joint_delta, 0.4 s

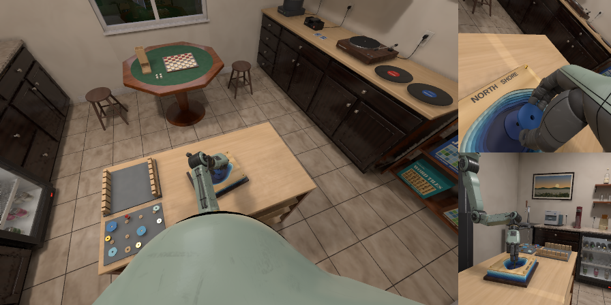R joints -8 11 89 -31 -81 60, 621 -24 96, -1 1 -100, 61 -79 -1, 47, tips 20 22 149, 31 88 150, 8 88 150, -14 51 67. Torso joints 783. Base. Camera 103 -11 954, 59 -9 -81, -15 -99 0

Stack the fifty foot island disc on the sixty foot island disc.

R503501494497508502485t500516497i499493499m500492498r500500500 B500500500
